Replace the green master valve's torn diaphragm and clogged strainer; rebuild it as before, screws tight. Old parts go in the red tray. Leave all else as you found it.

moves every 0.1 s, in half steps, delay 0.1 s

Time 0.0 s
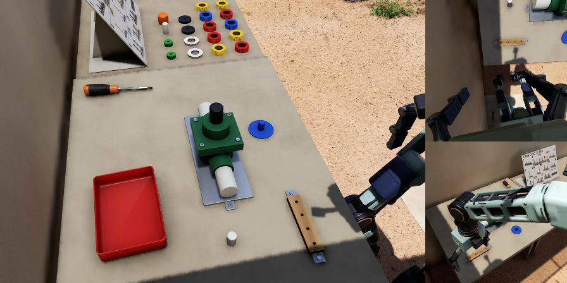C547 R586616335500600500461500592138e651511382

hold
B501499500
B502495500
B505491500
B507486500
B510481500
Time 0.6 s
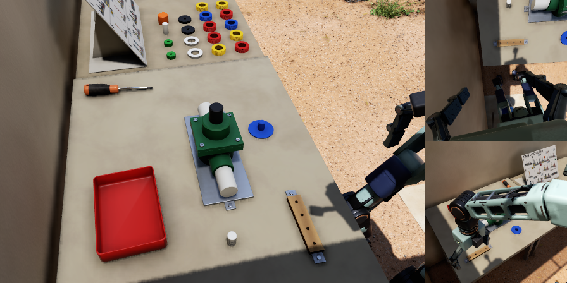C547 R584616336499600500462500592138e649511384

B512477500
B514473500
B515470500
B516468500
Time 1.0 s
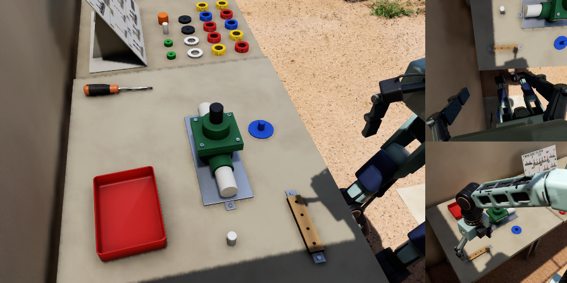C547 R577616342499600500462500592138e641511390

B518466500
B519464500
B519463500
B519462500
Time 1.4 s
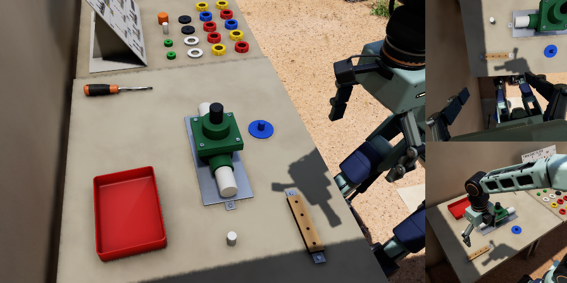C547 R563616353500600500462500592138e628511401

B519463500
B519464501
B519465501
B518466500
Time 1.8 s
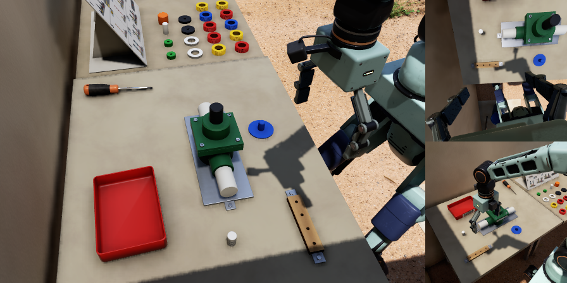C547 R549616365500600500461500592138e614511413

B516469500
B514472500
B512476500
B511479500
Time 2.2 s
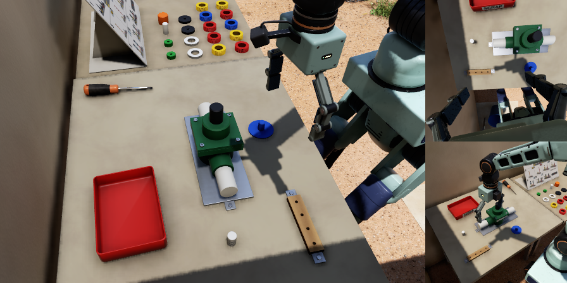C547 R537616375500600500461500592138e602511422

B509484500
B506489500
B503493500
hold
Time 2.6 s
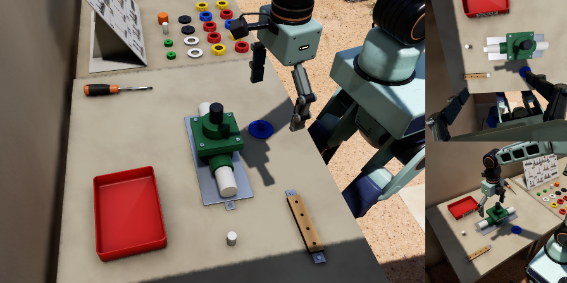C547 R531616380500600500461500592138e595511428

hold
hold
hold
hold
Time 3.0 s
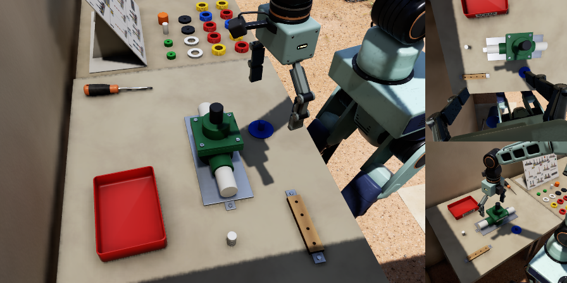C547 R530616380500600500461500592138e595511428

R487506510500512498460
R470512522500526498460
R448518539498542496460
R435522548498554496460
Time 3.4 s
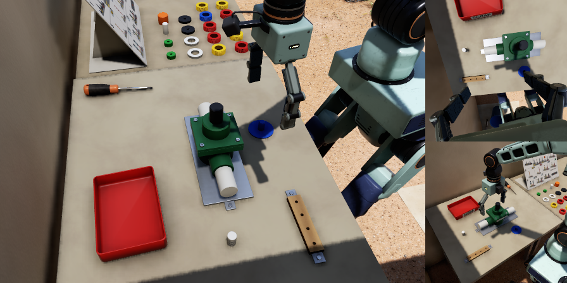C547 R529617382500600500467500594133e593511428

R426528555500562496460
R424530556499566494460
R422530556497566494468
R422528558498566496500
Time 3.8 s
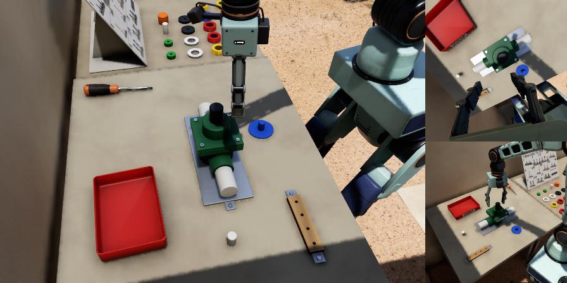C547 R512623394504600497515502599071e582514427

R422528558496564498500
R424528556496566498500
R422530558496566498500
R422530556496566500500
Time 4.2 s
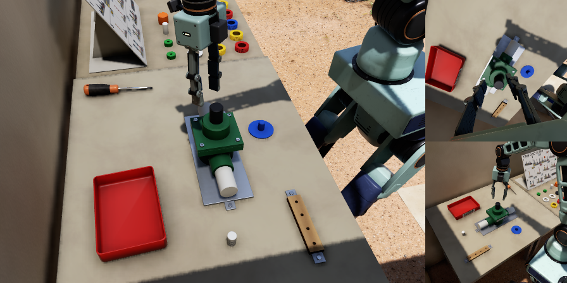C547 R495629407505600492561504579054e569519427

R422528558494566501500
R422528558494566501500
R422528558494566501500
R422530556494566503500
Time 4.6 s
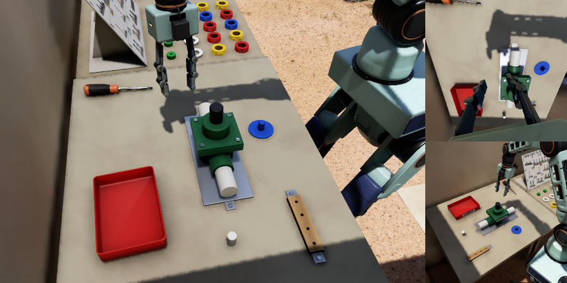C547 R479635420500599486592505540054e556527429

R422528556497566504500
R420528558497566504500
R420528558495566505500
R422530558495566505500
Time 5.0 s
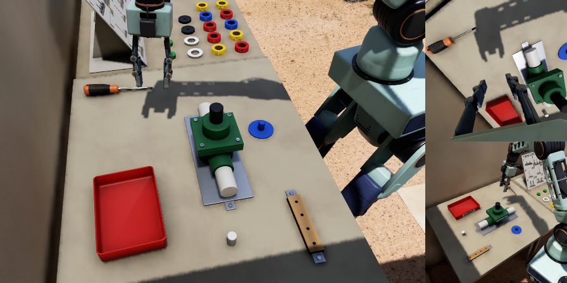C547 R462642433492598484599507491054e546535431

R420530558495566507500
R420530556497566506500
R420528558499566506500
R422528558499566508500
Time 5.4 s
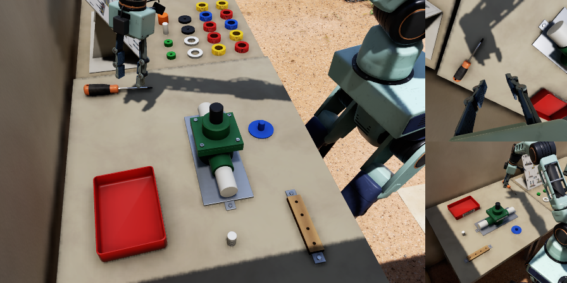C547 R445648446482597487582508444054e536546434

R422528558499566510500
R422528558499566508500
R426528553499562508500
R437530546501554508500
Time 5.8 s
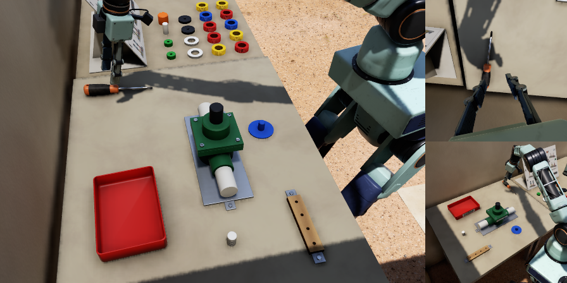C547 R430653457474596496551510414054e527561435

R459532529501534506500
R479536513500516504500
R493522505500506502500
R498506500
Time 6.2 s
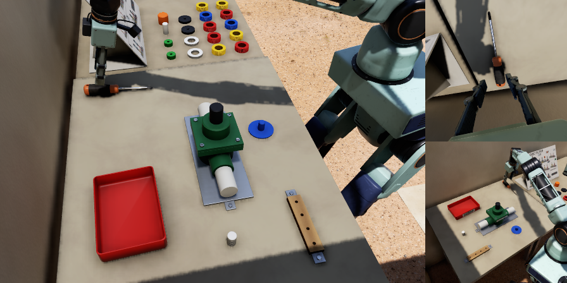C547 R419661466470595505519511402054e522575437

hold
R500500500
R500502500
R498514496
R497528490502498502500
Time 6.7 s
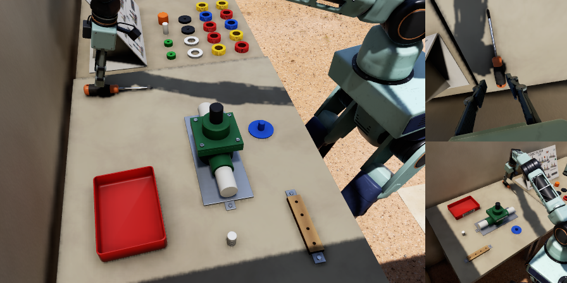C547 R419662466470595505518511402054e521576437

R497536488
R497536488500498502500
R497532494500498500500
R500524498
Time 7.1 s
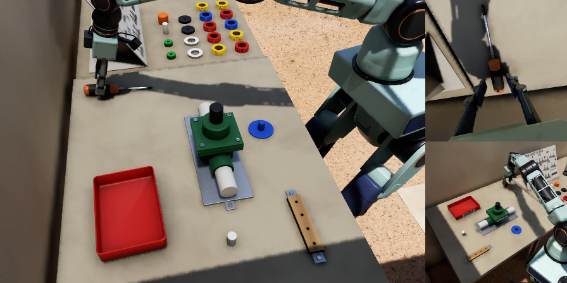C547 R418669464469595505519512403054e521579436

R500512500
hold
hold
R500498500500500500460
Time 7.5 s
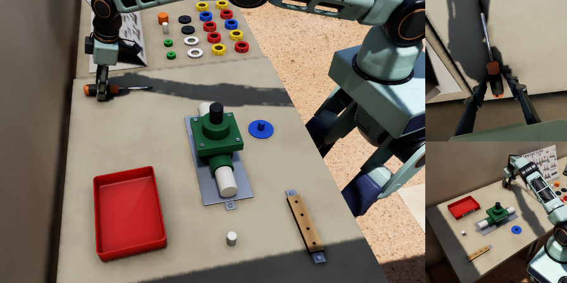C547 R418672464469595505520512403054e520581436

R500500500500500500460
R500500500500500500460
R500500500500500500460
R500500500500500500490
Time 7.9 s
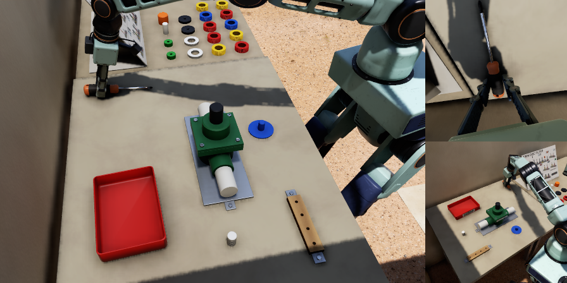C547 R418672464469595505520512403034e520581436

R500500500500500500490
R500500500500500500490
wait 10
R500474500
R502450500
R505442495498496502500
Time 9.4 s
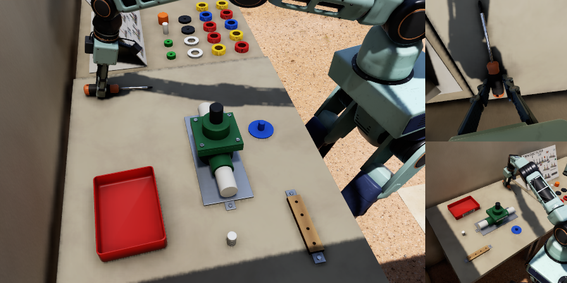C547 R418672464470595505520512403033e520580436

R513450490497490504500
R532460480489478511500
R552466467484466518500
R569466457481456523500
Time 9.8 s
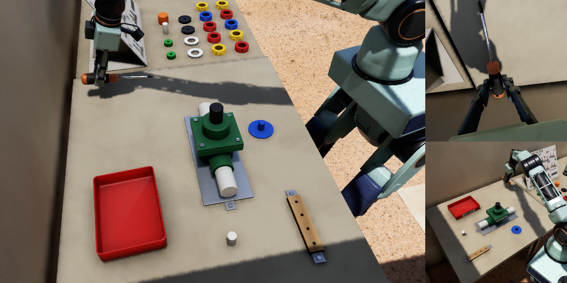C547 R421660461464593499528510404033e525566435

R578462448479448525500
R584462445475444527500
R584460445473444525500
R584456443470444522500
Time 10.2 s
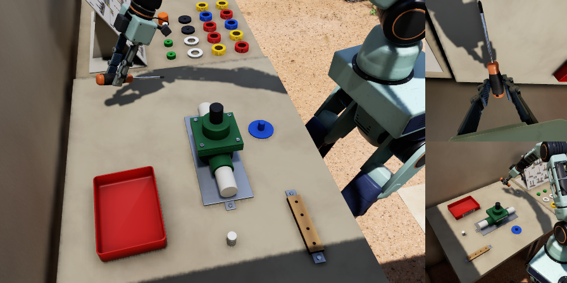C547 R437652451452583472558506419033e539544451

R584456443468444518500
R584456445463444515500
R586454447461442511500
R586456447461444509500e499534557
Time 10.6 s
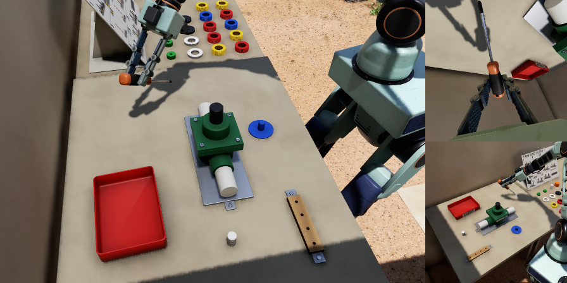C547 R455643438459566437585503448033e549540468

R586456447461444507500
R588456449468442506500
R591456451478442503500
R593456450488442499500
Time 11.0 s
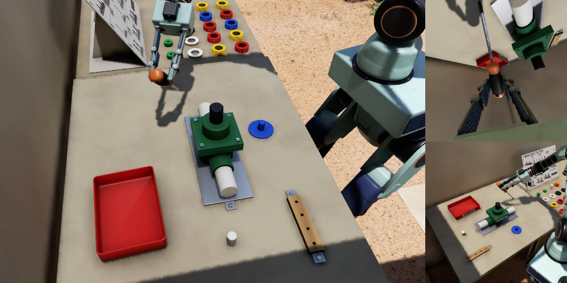C547 R471634428483546413598500481033e548546476

R593456450494442497500
R590458449498442496500
R591458451500442498500
R591456451500442498500
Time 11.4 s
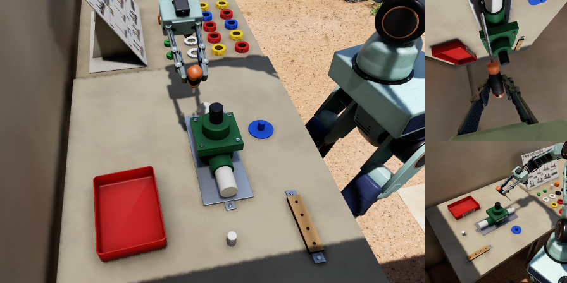C547 R493623414525539411596501527033e546545471

R591456451500444498500
R591462451500442498500
R593468450500440498500
R590480449500442496500
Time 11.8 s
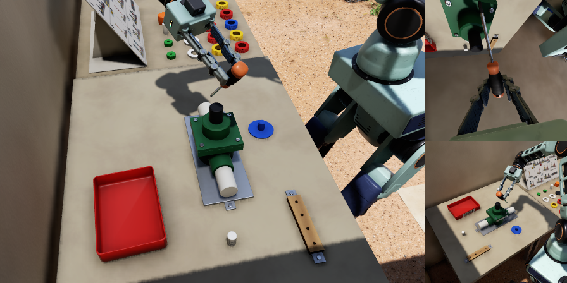C547 R512614403559540429577501564033e545541461

R589492451502444498500
R572498461500454498500e489502457
R551500472500466500500e492504471
R527500487500482500500
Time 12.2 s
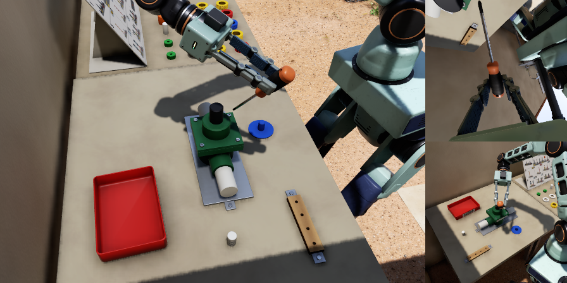C547 R530611392582539459545500589033e542540449

hold
hold
hold
R491516493
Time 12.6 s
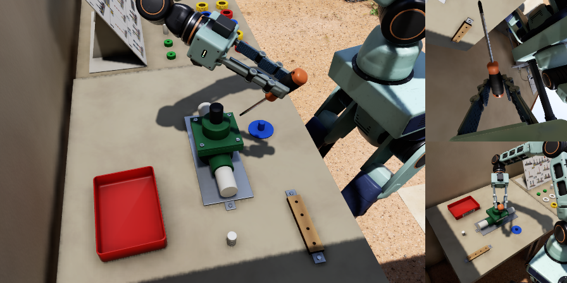C547 R534611390585539465537500593033e542540447

R484532488
R482540488
R483534490500500502500
R482514498506500515500
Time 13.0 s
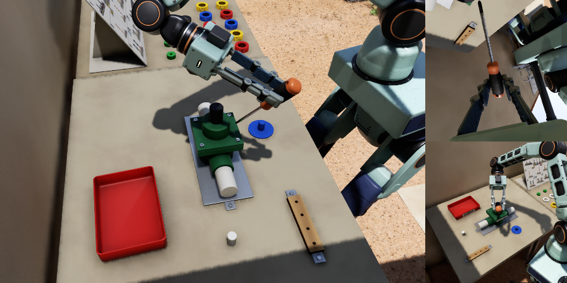C547 R531617388586538465537500593033e538544446

R481492506512502531500
R478478515515502542500
R472476518518500550500
R466476518523498556500
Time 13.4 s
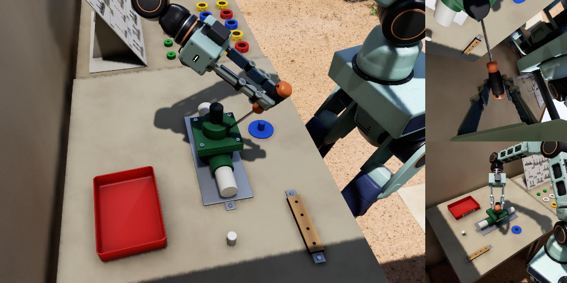C547 R528618389579552467538500592034e544537444

R464476520523500560500
R464478522524500562500
R464482522523500560500
R464488518523500558500
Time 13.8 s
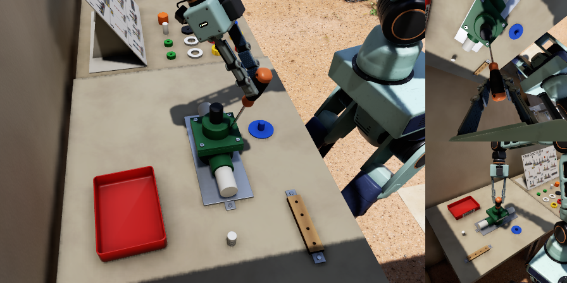C547 R520612394545587481538501593033e564522439

R468492518521500554500
R472496518518500546500
R477498513514500535500
R487498508508500519500
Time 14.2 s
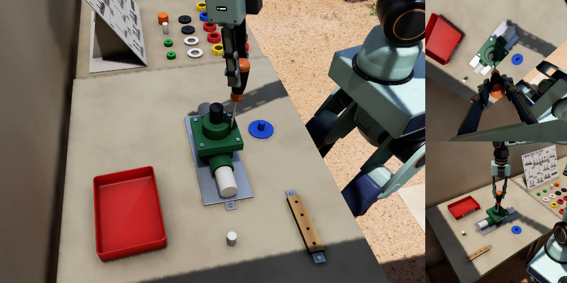C547 R513610398508600496538501593033e583514435

R498498500503500508500
R520494485502506502500
R539492471502514502500
R529496472500518500500
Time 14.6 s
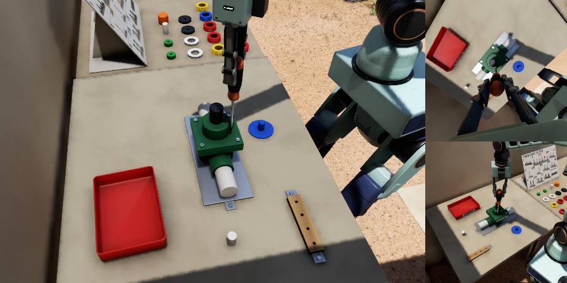C547 R513610398499600500539500592032e588512434

R506502483498516498500
R495504493498510498500
R498502496
R502498498500500500500
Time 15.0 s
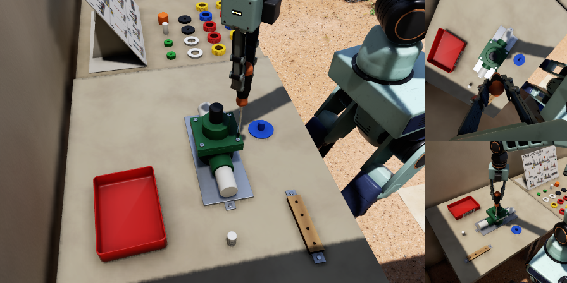C547 R516610394499600500549500587032e590512433

R500500500
R498500502500508500500
R498502502500546500500
R498506500500586498500
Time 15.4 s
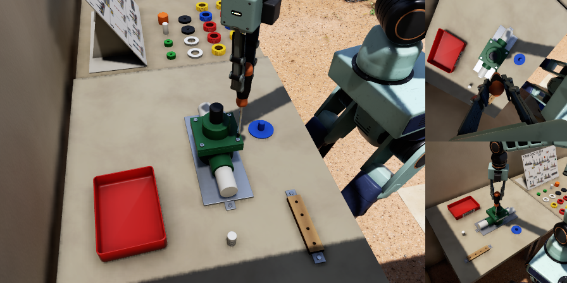C547 R516610393499600500550500587032e589512433

R498506500500604498500
R500502502500610500500
R502498502500610500500
R502498500500612500500
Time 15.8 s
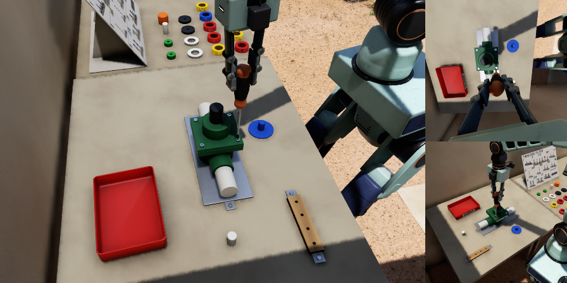C547 R515611394500600500591500541032e589512432

R502500500500612500500
R502500500500604500500
R502498500500566500500
R500500500500524500500
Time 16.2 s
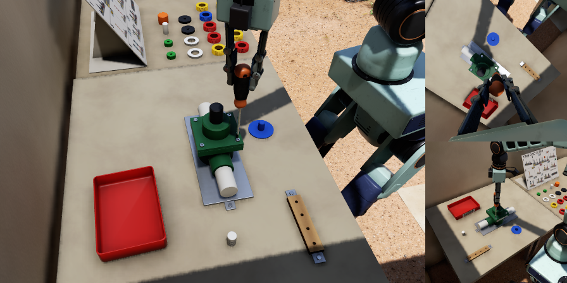C547 R516611394500600499588500452032e590512431

R500500500
hold
R500500500502500500500
R502504500
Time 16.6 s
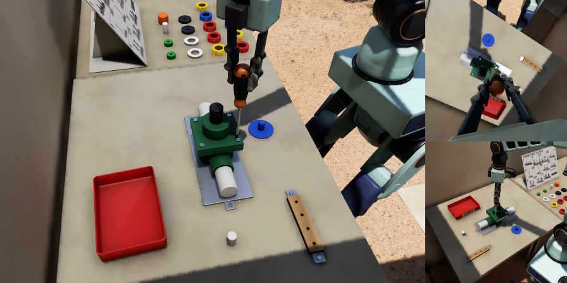C547 R516611394500600499582500443032e590512431

R502508500
R502514500
R500516500500492500500
R498510500502454500500
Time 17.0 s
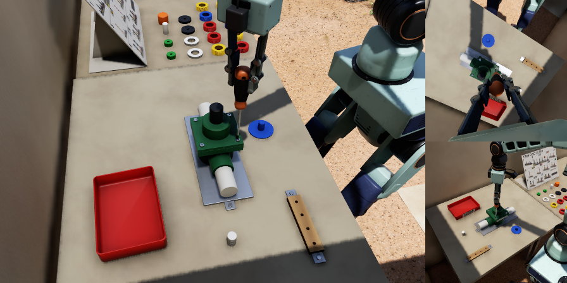C547 R516612394500600500582500443032e589512431

R498510502502412500500e491500507
R498508502500392500500e493500509
R497508504500388500500
R496508500500386500500
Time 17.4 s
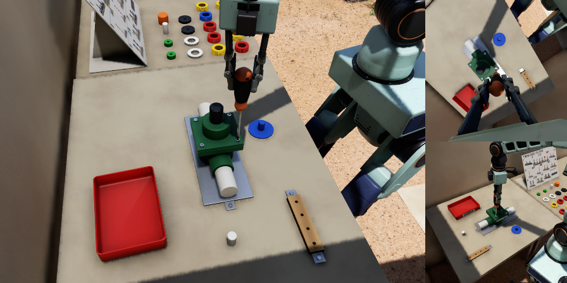C547 R516613394500600500600500492032e589512432

R496508500502386500500
R498508498500386502500
R498508500500388500500
R498508498500388500500
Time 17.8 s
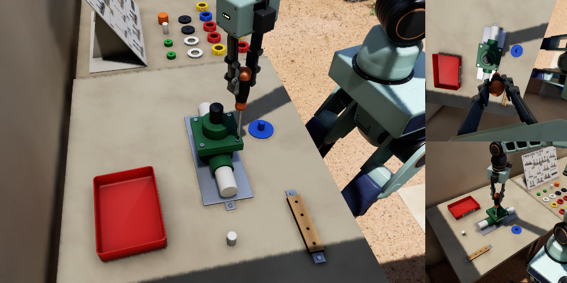C547 R516613394500600500579500561032e588512433

R498508498500388500500
R498508498500386500500
R500508498500386500500
R500508498500388500500
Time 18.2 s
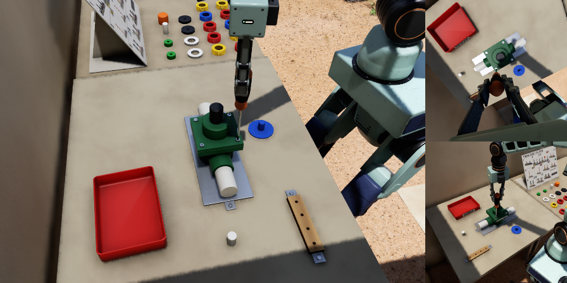C547 R516613394499600500508500600032e587512433

R500508498500388500500e493502511
R500506500500386500500e494502513
R500506500498386500500
R500506500500386500500
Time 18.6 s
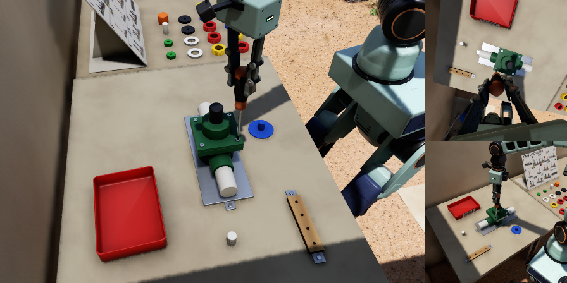C547 R516613393500600500424500565032e586512435

R502506498500388502500
R500506500500388500500
R500506500500388500500
R500506500500388500500
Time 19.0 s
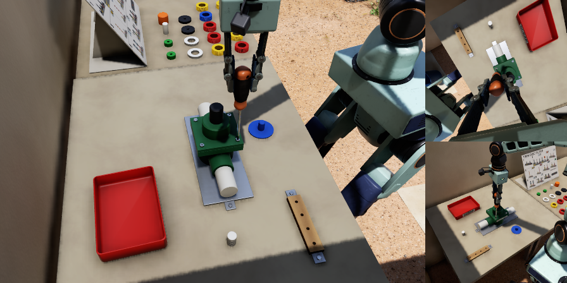C547 R516613393500600499401500487032e586513436

R500506502500388502500
R500506502498388502500e492502517
R500506500498394500500
R500506500500434500500
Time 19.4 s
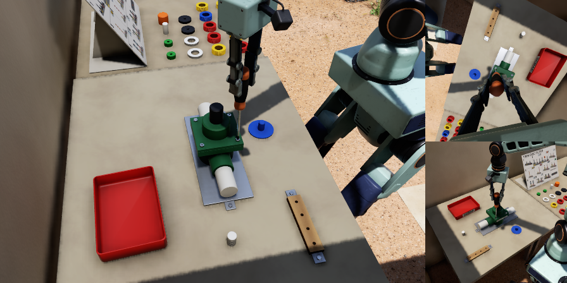C547 R516613393500600500434500424032e584513439

R500506500500474500500
R500506500
hold
R500504500
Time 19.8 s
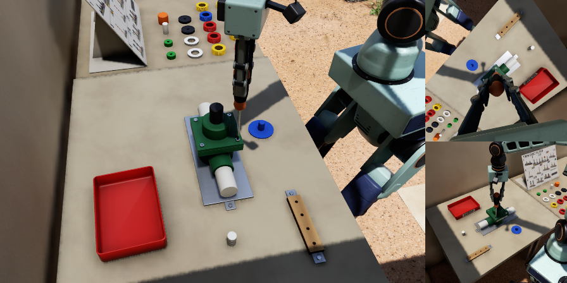C547 R516613393500600500470500405032e583513440

R500496500
R502486500500508500500
R502486500500546500500
R500494498500588500500
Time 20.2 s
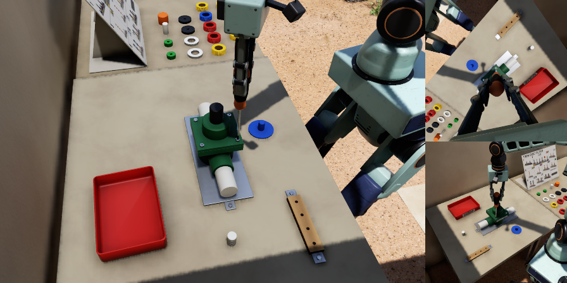C547 R516612393500600500468500405032e584513440

R498500498500608500500
R498500498500612500500
R498500500500610500500
R498500500500610500500
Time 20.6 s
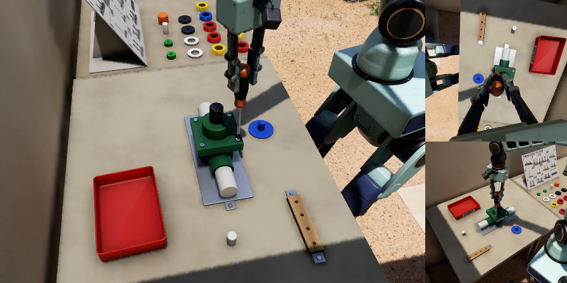C547 R516611393500600500412500452032e586512437

R498500500500610500500
R498500502500610500500
R498500502500612500500
R498500502500612500500
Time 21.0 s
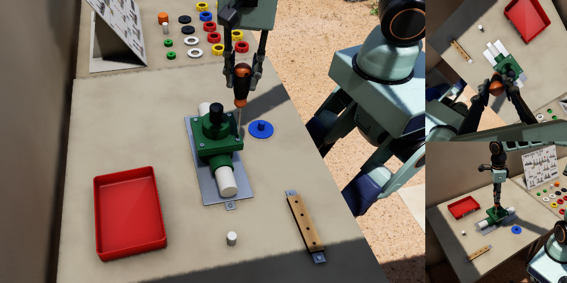C547 R516611393499600499405500531032e587512435

R500500502500612500500
R500498502500612500500
R500498502500612500500
R500500502500612500500
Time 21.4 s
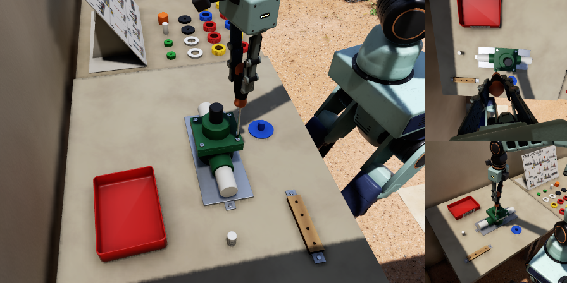C547 R515611393499600500460500592032e588512434

R502502502500612500500
R502500502500612500500
R502500502500612500500e498500502
R500500502500610500500
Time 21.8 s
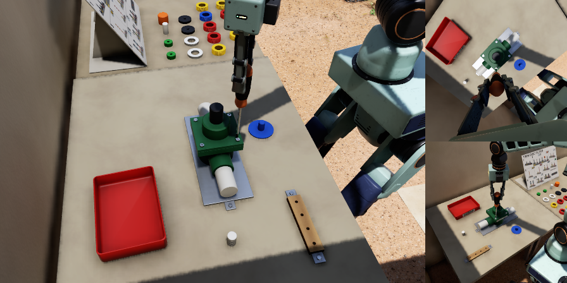C547 R516611394499600500541500591032e589512433

R500500502500612500500
R502498498498612500500
R504498498500614500500
R502500500500612500500
